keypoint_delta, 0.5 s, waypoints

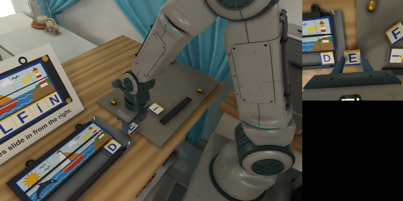R -20 584 465, -9 99 7, 59 0 81, 49. Camera 626, 6 70 72, 100 -9 0

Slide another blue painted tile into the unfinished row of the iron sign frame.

R478520468504500507495499493
